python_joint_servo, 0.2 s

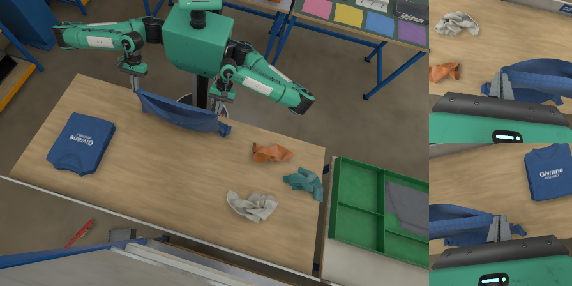R joints 106 50 -70 134 95 -103 83, 441 -188 1231, 43 1 -90, 0 -100 -1, 3. L joints 104 55 -67 135 94 -104 79, 440 222 1229, 44 1 -90, 1 -100 0, 3. Torso joints 672. Base. Camera 963 287 2123, -38 -4 -93, -28 96 8
right.servo_j([1.855, 0.872, -1.223, 2.336, 1.650, -1.797, 1.455])
right.gripper.move(0.003)
left.servo_j([1.809, 0.967, -1.169, 2.358, 1.637, -1.820, 1.376])
left.gripper.move(0.003)
torso.move(0.672)
base.move(0.000, 0.000, 0.000)

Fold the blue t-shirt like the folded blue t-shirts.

right.servo_j([1.853, 0.874, -1.222, 2.335, 1.649, -1.798, 1.452])
right.gripper.move(0.006)
left.servo_j([1.806, 0.966, -1.164, 2.358, 1.638, -1.824, 1.376])
left.gripper.move(0.005)
torso.move(0.694)
